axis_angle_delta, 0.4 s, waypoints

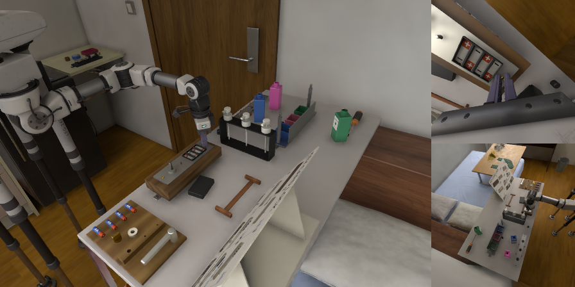R 740 253 62, 0 0 -100, -56 83 0, 7. Base. Camera 1139 -515 679, -34 73 -59, 93 37 -7

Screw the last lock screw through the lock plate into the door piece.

position: -0.1 0.1 -0.1; rotation: 0.01 0.01 -1.00 34.6; gripper: 0.0
base: 0.0 0.0 0.0
